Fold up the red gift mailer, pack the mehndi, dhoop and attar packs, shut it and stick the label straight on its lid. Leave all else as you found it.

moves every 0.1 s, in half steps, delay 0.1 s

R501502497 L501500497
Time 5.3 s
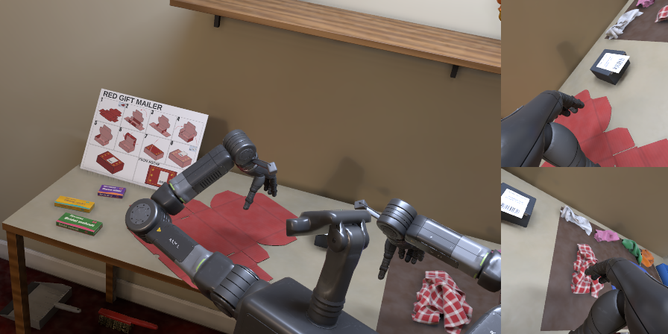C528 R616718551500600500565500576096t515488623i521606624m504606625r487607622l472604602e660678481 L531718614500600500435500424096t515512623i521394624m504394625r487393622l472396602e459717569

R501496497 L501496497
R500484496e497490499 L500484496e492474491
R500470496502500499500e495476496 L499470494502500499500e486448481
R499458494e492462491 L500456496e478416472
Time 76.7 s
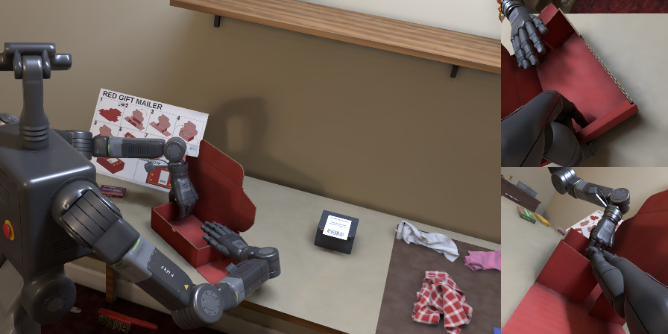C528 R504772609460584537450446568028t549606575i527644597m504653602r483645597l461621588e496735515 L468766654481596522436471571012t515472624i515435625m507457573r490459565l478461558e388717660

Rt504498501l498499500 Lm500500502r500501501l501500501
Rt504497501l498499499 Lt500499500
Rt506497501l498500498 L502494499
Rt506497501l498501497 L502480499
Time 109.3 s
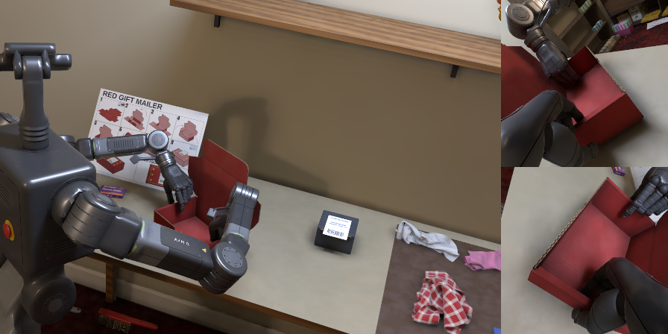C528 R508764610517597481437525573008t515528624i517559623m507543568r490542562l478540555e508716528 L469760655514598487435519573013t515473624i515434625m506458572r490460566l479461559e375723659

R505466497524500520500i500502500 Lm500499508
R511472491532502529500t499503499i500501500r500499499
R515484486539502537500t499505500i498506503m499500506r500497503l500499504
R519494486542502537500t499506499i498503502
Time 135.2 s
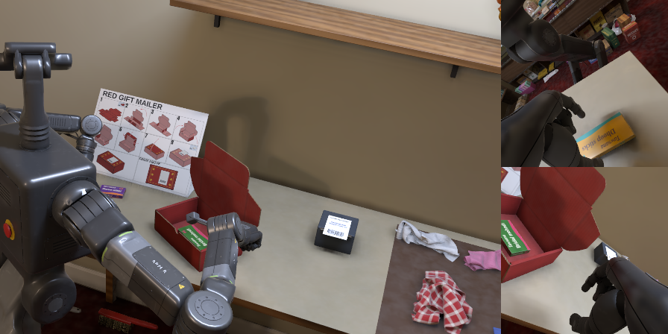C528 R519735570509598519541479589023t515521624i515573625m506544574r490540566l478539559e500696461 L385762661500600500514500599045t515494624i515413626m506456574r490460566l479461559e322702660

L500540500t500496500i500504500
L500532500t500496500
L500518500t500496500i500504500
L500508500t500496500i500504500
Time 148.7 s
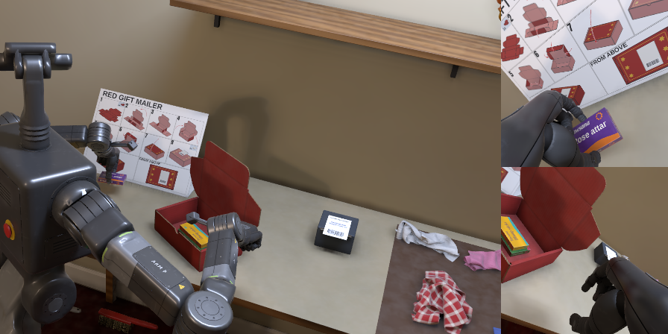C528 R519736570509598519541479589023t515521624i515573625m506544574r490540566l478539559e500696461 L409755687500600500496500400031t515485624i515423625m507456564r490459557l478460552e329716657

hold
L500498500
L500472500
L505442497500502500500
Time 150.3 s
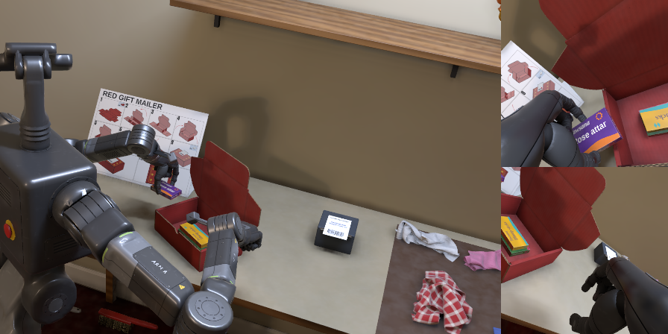C528 R519736570510598519541479589023t515521624i515573625m506544574r490540566l478539559e500696461 L465738646500600500442500419031t515485624i515423625m507455563r490458556l478459551e385724656

L603504426500530500500e588490467
L598514430499530498500e575494462
L577550442499524498500e544510465
L551582461499516498500
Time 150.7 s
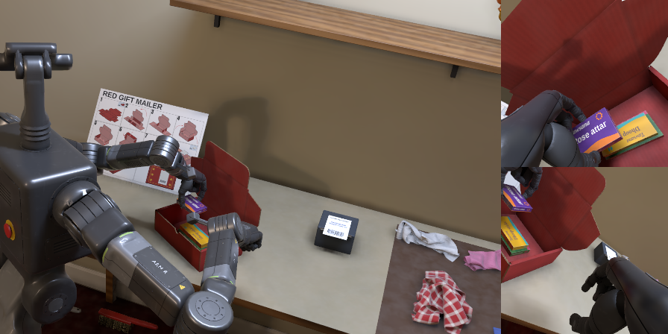C528 R519736570509598519541479588023t515521624i515573625m506544574r490540566l478539559e500696461 L485742631499600500426500433031t515485624i515423625m507455563r490458556l478459551e401723648

L523590483499508498500
L505574497
L497550502t502487499r499499499
L495532503t501491499i500509499
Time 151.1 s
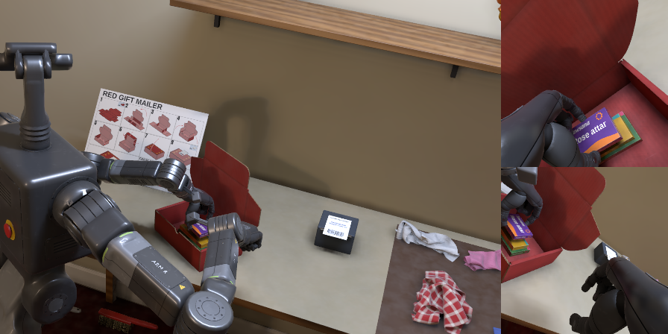C528 R519736570509598519541479589023t515521624i515573625m506544574r490540566l478539559e500696461 L488757629499600500424499435031t515485624i515423625m507455563r490458556l478459551e399729645

L497514502t500497500i500503500r501500500
Lt499501500i500499500r501501500
Lt500501500i501499500
Lt500502500i501498500
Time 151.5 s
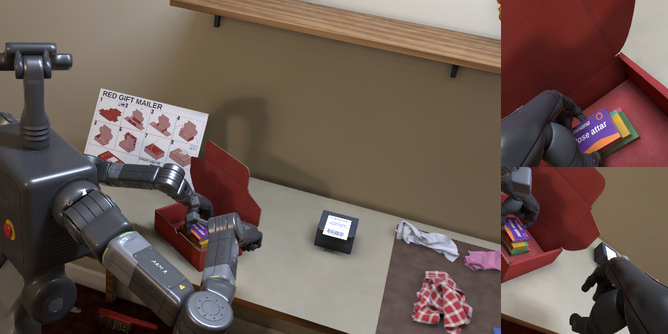C528 R519736570509598519541479589023t515521624i515573625m506544574r490540566l478539559e500696461 L488759629500600500424500435034t515486625i515421625m507455563r491458556l478459551e398729645

Lt500502500i500498500
Lt500505500i500495500m500501502r500500502l500501501
Lm500501506r499501504l501502503
Lr499499505l501502505
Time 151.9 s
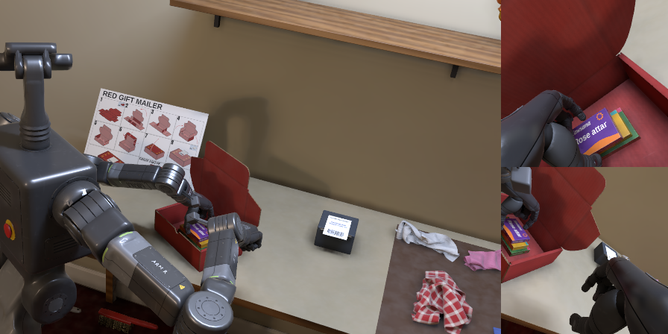C528 R519736570509598519541479589023t515521624i515573625m506544574r490540566l478539559e500696461 L488759629500600500424500435040t515491625i515416625m507456565r490459558l478460553e398729645

Lm500500506r500501506l500500504
Li500499500m500500506l500500502
Lr500502503l500500502
Lr500500502
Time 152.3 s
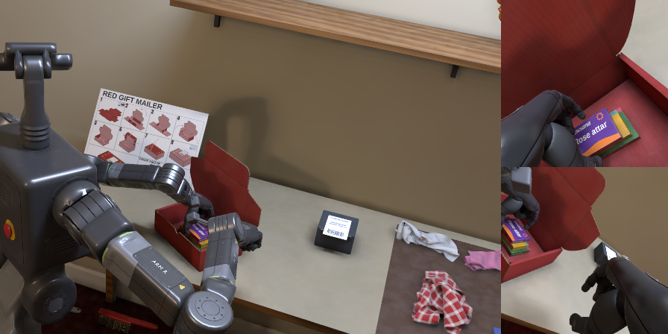C528 R519736570509598519541479589023t515521624i515573625m506544574r490540566l478539559e500696461 L488759629500600500424500435042t515492625i515415625m507456573r490460565l478461558e398729645

Lm500500501r500500502l500500502
hold
R502500503501502502500t500502500i500498500 L498500501l501500501
R516490514506508513500 L497488499500502500500l501500501
R533480526511516526500t500507499i500493499m500500498r500500499l501500499 L496470498
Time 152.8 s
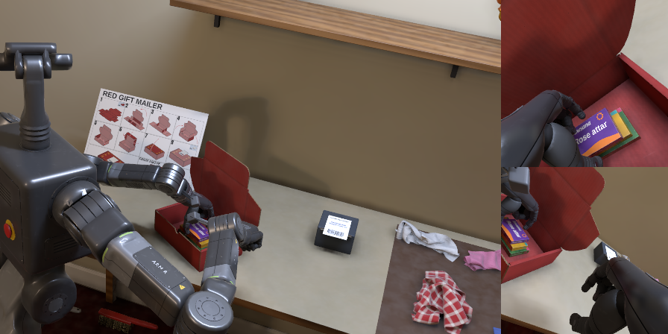C528 R521735571506598520544479587021t515522624i515572625m506543574r490540566l478539559e501697462 L488758629500600500423500436042t515492625i515415625m507456574r490460566l479461559e399729645

R556466540520528539500t499500500i500499500m500501500r500500501l501500500 L497444499
R572458554526536552500t500504499i500495499m500500499r500500499 L498420501t500498500i499503500e522466517
R578452560530538559500t500499501i500501501m500500501r500500501 L493398507502502496500t500493500i499508500e519456523
R574454565530538559500t500503500i500497500r500500499 L481390514506502491500t500489500i500512500e508456528
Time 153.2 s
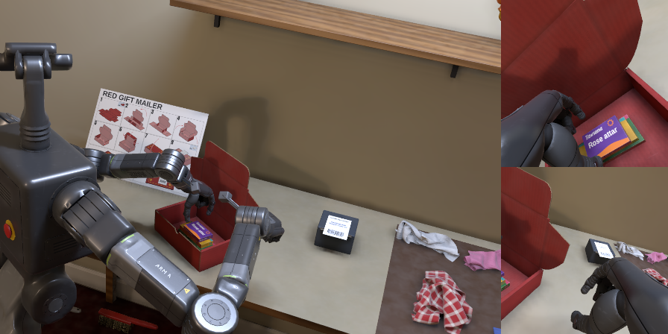C528 R534726582479590539570486570015t515525624i515568625m506544573r490540566l479539559e505706473 L487742629501600501423501436038t515490625i515419625m507456574r490460566l479461559e402723648

R548468574526536550500t500498501i500502501r500500501 L467392523509504487500t500490500i500512500e492460533
R520486584521530541500 L458396527512506485500t500490500i500505500e481464538
R492504571512518523500 L452398532514506482500t501500500i500501500e472466539
R479512546 L453400534516506480500t501497499i501507499m500500499r500500499l500500499e469462538
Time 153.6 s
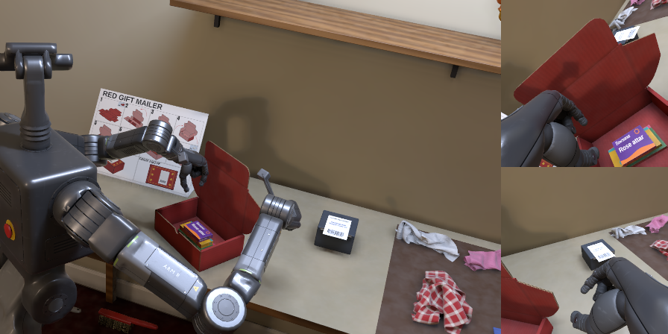C528 R539721599464573557584500553018t515524625i515570626m506544574r490540566l479539559e508714489 L480719635513599509422515440022t515479625i515428626m507456574r490460566l479461559e399715655

R480510522502502499500 L457398534516506480500t500499500i500503500m500500501r499500500l500501500e471458537
L471400532514504482500t500498500m500500501
R497504499500500500500 L514414529513500483500t500494499i500504499m500500499r500500499l500500499
L560430524512496485500t500499500i500501500m499500500r500499500l500499500
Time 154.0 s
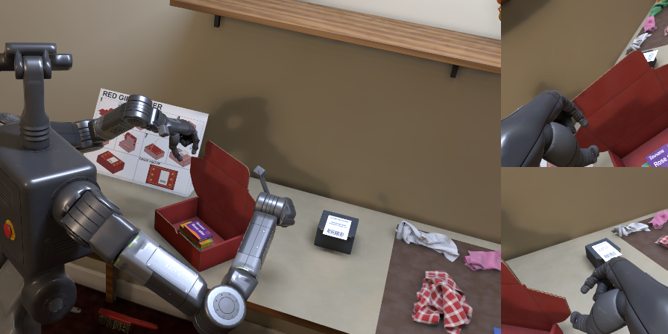C528 R537722602464573558585500553018t515524625i515570626m506544574r490540566l479539559e508715491 L476697642527594519424533444017t515476624i515432625m507456574r490460566l479461559e396706661

L594454514508492490500t500499500i500499500l500500501
L605470510506490491500m500500501r500500501
L586482505
L556490503504496495500
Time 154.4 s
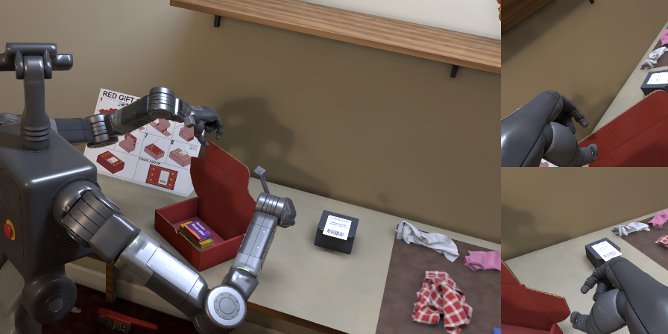C528 R537723602464573558585500553018t515524625i515570626m506544574r490540566l479539559e508715491 L496689645530592525428539442017t515476624i515432625m506456574r490460566l478461560e409699656

R497500499 L527496502
hold
hold
hold
hold
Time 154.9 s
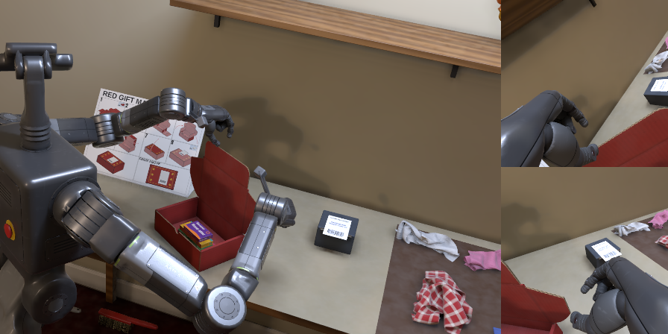C528 R537722601464573558585500553018t515524625i515570626m506544574r490540566l479539559e508715491 L500689645531591526430541442017t515476624i515431625m506456574r490460566l478461560e411698654

hold
R497500499
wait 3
L497522499
L497544499502498496500t500498500i500502500e483524503
L496554500t500495500i500504500
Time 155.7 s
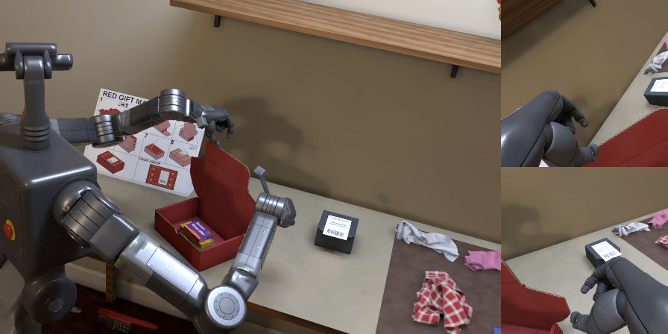C528 R537722601464573558585500553018t515524625i515570626m506544574r490540566l479539559e508715490 L500692645532591526430541442017t515475624i515431625m506456574r490460566l478461560e410701655

R497500502 L497548502i500504500
L497538499t500496500i500504500
R497500499 L499526498t500496500i500504500
Li500504500
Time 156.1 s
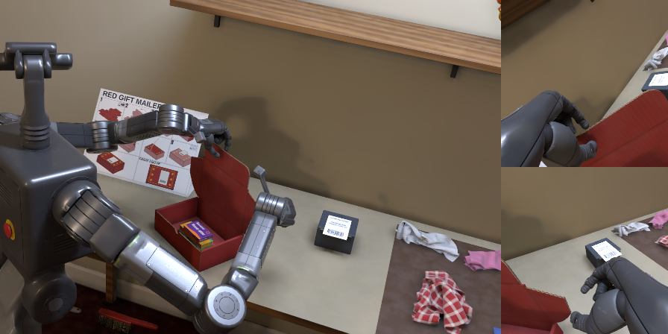C528 R537722602464573558585500553018t515524625i515570626m506544574r490540566l479539559e508715491 L500700645533590527431543442009t516470624i515436625m506456574r490460566l478461560e407706655

L498504501t499497500i500505500
Lt499496500i500505500
Lt500496500i501505500
Lt500496500i501505500
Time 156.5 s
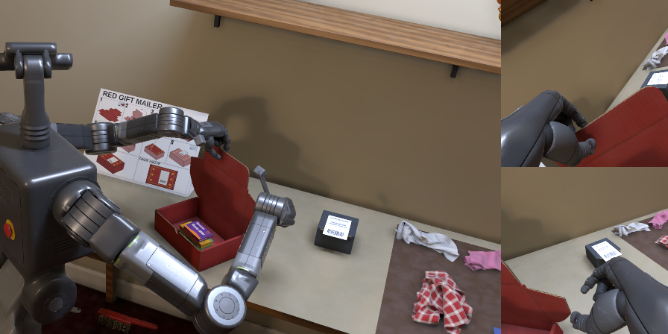C528 R537722601464573558585500553018t515524625i515570626m506544574r490540566l479539559e508715490 L500701645533590527431543442002t515466624i516442626m506456574r490460566l478461560e407706655

Lt500496500i501505500
Lt500496500i501506500
L496502498502500499500t500496500i500503500
L490504495514500484500t501495498i501507497r500500499l501500499
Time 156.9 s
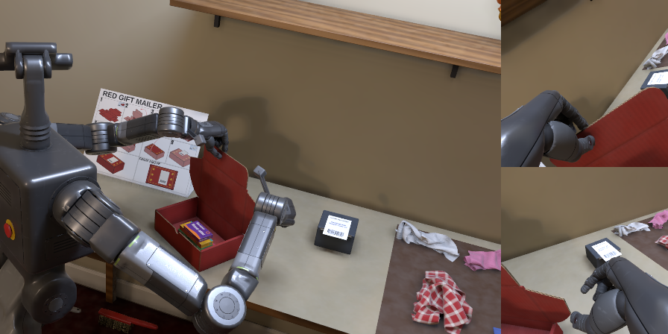C528 R537722601464573558585500553018t515524625i515570626m506544574r490540566l479539559e508715490 L500701645533590527431543442000t515462625i517445626m506456574r490460566l478461560e407706655

L484510489526500470500t502484493i503518492m500500497r500500497l501499498
L482512486530500465500t503474488i505526486l501500497
L485514488528500466500t503473487i505526486m500500497r500500497l501500497e462534507
L489518490526502470500t503474488m500500497r500500497
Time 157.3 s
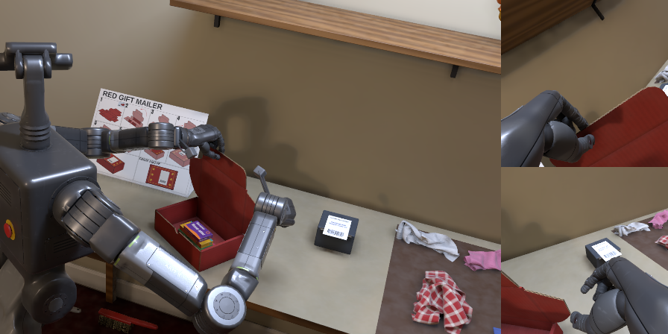C528 R537722601464573558585500553018t515524625i515570626m506544574r490540566l479539559e508715490 L498702644549576542442565451000t515461624i517448625m506456572r490460564l479461557e400713656

L490522492522502472500m500500497r500500497l501500497
L491528494522500475500t503476489m500500497r500500497
L492536495521500477500
L493548497521500477500m500500497r500499497l500500498
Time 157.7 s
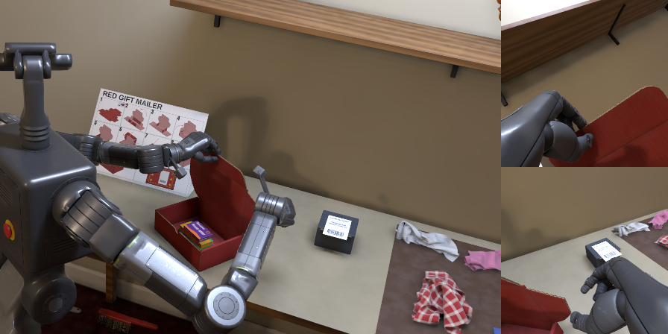C528 R537722601464573558585500553018t515524625i515570626m506544574r490540566l479539559e508715490 L496704642563557553456582463000t515459623i516446625m506456568r490460560l479461554e394719655

L493556497520500476500
L494560499522500475500t504479491m500500497l500499498e474534488
L496564498525500472500e479532485
L497564499527500471500t503478490m500499498r500499499l500499499e486530481
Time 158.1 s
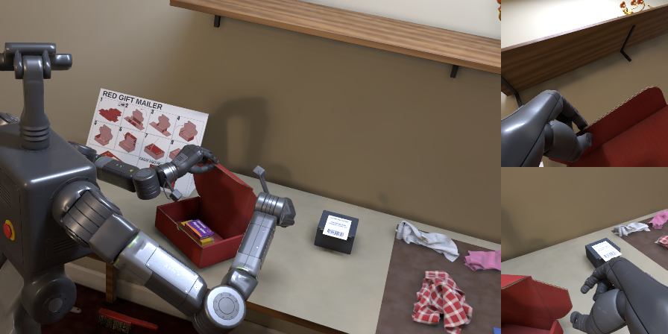C528 R537722601464573558585500553018t515524625i515570626m506544574r490540566l479539559e508715490 L495711641572535560473594477000t515458623i516447625m507456565r490459558l479460552e389727653

L497564499526500470500e495528477
L501560502526500470500
L505550504521500477500t503476488m500500499r499499499l500499499
L500516500499500503500
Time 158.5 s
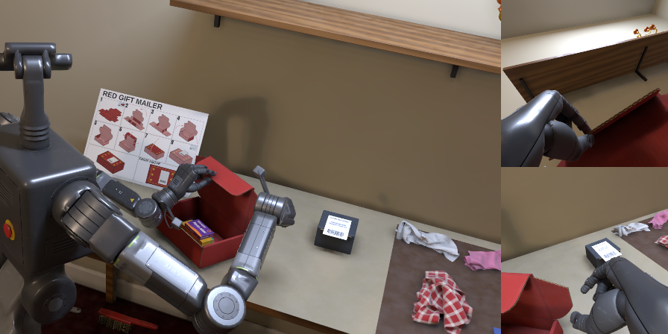C528 R537722601464573558585500553018t515524625i515570626m506544574r490540566l479539559e508715490 L495721641576506564496600496000t515460624i516447625m507455563r490459557l479460551e389731648

L492478495476500529500t502481492i504521491l500499500
L487456491464500544500t501493498i501507498r501500500l500500501e484482524
L487450491462500545500t500499500i500499500m500500501r501501501l500501501e500476523
L491458494469500538500t500501500i500498500e512476516
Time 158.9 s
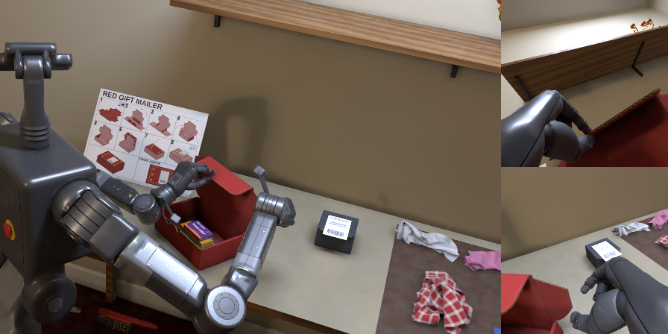C528 R537722601464573558585500553018t515524625i515570626m506544574r490540566l479539559e508715490 L493715640573530562477595480000t515462624i516447625m507455563r490458556l478459551e387729652

L492466495478502528500i500497500e516478511
L486472490482502521500t500502500i500497500
L477474482486500516500t500505500i499494500m500500501r500500501l501500501
L470474474490500511500t500511500i499489500m500501505r499500503
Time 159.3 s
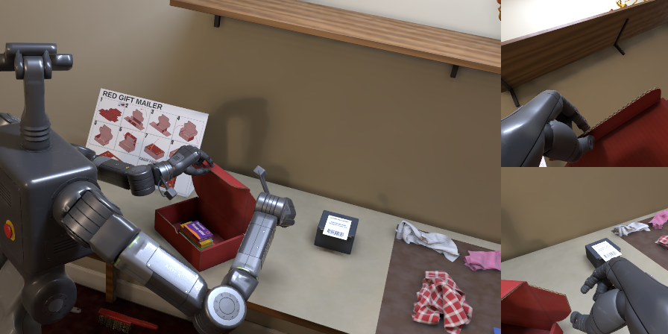C528 R537722601464573558585500553018t515524625i515570626m506544574r490540566l479539559e508715491 L491709638565553554459585466000t515463624i516444625m507455564r491459557l478460552e390725653

L463474478489500509500t500502500i499498500m500500504r499501503l500500502
L444486516479508511500t500504500i499495500m500501507l500501505e456486528
L423504555467516511500t500506500i500493500r500499504l500501503e394476552
L409514581457520510500i500493500m500501504r500499504e347464560
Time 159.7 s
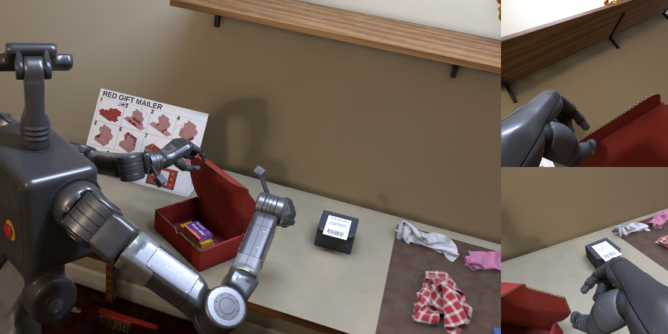C528 R537722601464573558585500553018t515524625i515570626m506544574r490540566l479539559e508715490 L481705637562565544451576458009t515470624i515436625m507456571r490460561l478460556e381722658

L405516585454522513500t500505500m499500502r500500504l500500502e325446553
L408516586450522515500r500501503e317424539
L414520589447522514500m500500501e325408518
L441522598445516513500l501500502
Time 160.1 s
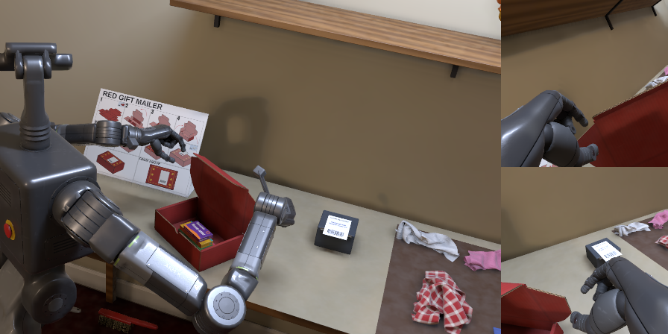C528 R537722601464573558585500553018t515524625i515570626m506544574r490540566l479539559e508715490 L462709654560580510437554444018t515476624i515430625m506457573r490460565l478461558e344708667

L468526612442508513500
L501526619443500510500
L527528618443496510500
L551538589446496508500
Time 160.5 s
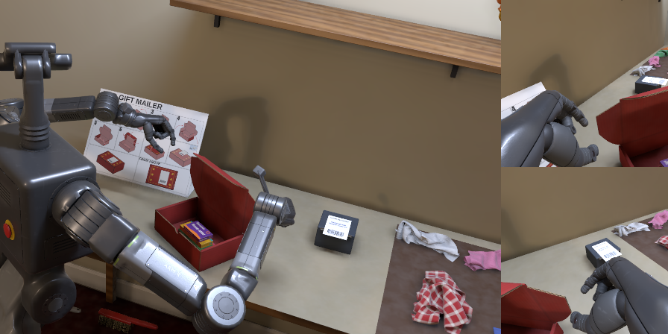C528 R537722601464573558585500553018t515524625i515570626m506544574r490540566l479539559e508715490 L457714677553581474431523431018t515476624i515430625m506457574r490460566l479461560e340700668

L564546550455496507500
L557542509473496505500
L541526479
L519514474
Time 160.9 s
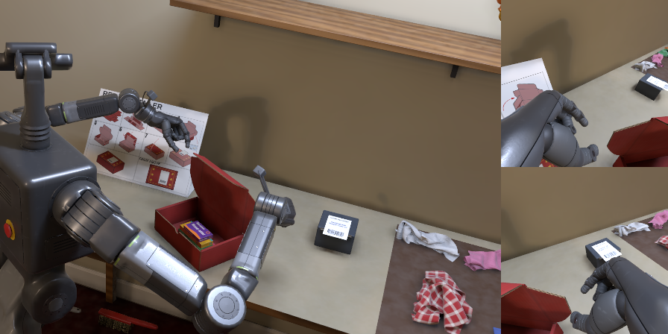C528 R537722602464573558585500553018t515524625i515570626m506544574r490540566l479539559e508715490 L469721685551573454432500427018t515476624i515430625m506457574r490460566l479461560e353705669

hold
hold
R500502500
R498502501t500503500i500497500 L501504497t500498500i500502500
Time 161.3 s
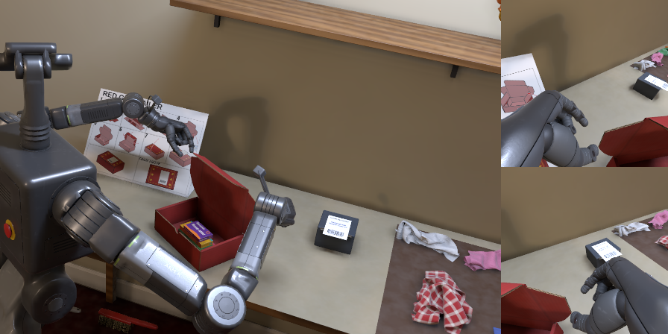C528 R537722602464573558585500553018t515524625i515570626m506544574r490540566l479539559e508715490 L470722682551573454432501426018t515476624i515430625m506457574r490460566l479461560e354705669

R482508513501504502500t500506499i500494499r500500499 L513508480497498499500t500496499i500504499
R464514529504508502500t500502500i500497500r500500499 L528514461496496498500t500499500i500501500
R460518537504506502500t500501500i500498500 L535518457498496497500t500496500i500504500
R466516536504502502500t500506499i500493498m500500499r500500499l500500499 L531516462498498497500
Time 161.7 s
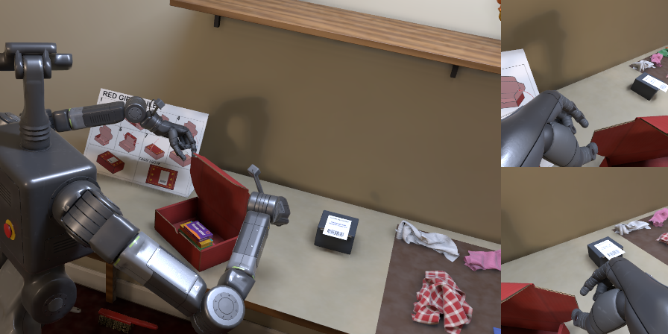C528 R531724607465572561587500550013t515527624i516566626m506544574r490540566l479539559e507718494 L475724676552572454434500425014t515473624i516433625m506457574r490460566l479461560e357708668

R478510525t500504500i500496500m500500501r500500501l500500501 L521510473t500496500i500504500e513504499
R488506515t500501500i500499500m500500501r500500501l500500501 L512504485t500496500i500504500
R494502506t501504499i501495499m500500499r500500499l500500499 L504500495i500504500
Rt501511497i502487496m500500497r500500497l500500497 Lt500497500i500505500
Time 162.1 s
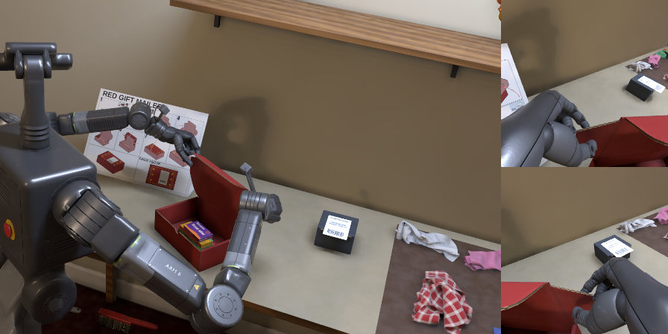C528 R528725611465571561587500550004t516533623i516559625m506544573r490540565l479539559e506720497 L478725673553571454434500425006t515468624i516439625m506457574r490460566l479461560e359709668

Rt500499501i500500501m499500500r499500500l501500500 Lt500497500i500505500
Rt499500502i499506502m500500502r500500501l500500501 Lt500496500i501505500
Rt499499502m500500502r500500502 Lt500496500i501505500
Rt500504500i499503500l500500501 Lt500496500i501505500
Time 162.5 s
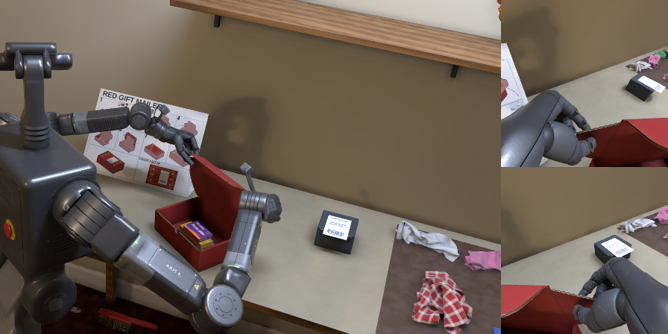C528 R528725611465571561587500550003t515535625i516562626m506544575r490540566l479539559e506720497 L478725673553571454434500425000t515464624i517445626m506457574r490460566l479461560e359709668

Rt500506500 Lt499496500i500505500
Rt500506500 Lt499496500
Rt500505500 Lt500498499i500504498
Rt500505498i501495499m500500499 Lt501492497i502510496m500500498r500500498l500500498
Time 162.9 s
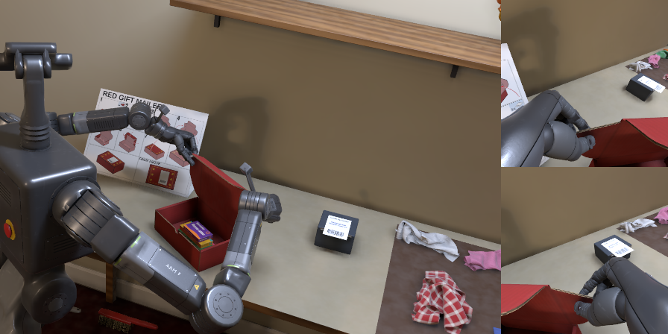C528 R528725611465571561587500550000t515541625i515562625m506544575r490540566l479539560e506720497 L478725673553571454434500425000t515462625i516447626m506457574r490460566l479461560e359709668

Rt501510496i502488497m500500497r500500497l500500498 Lt502485494i503516493m500500497r500500497
Rt502515493i503484494l501500497 Lt502484493i503516493m500500497r500500497l501500497
Ri502486495m500500497r500500497 Lt502484494i503516493m500500497r500500497
R499500498502502499500t501514494m500500497r500500497l501501497 Lm500500497r500500497l501499498
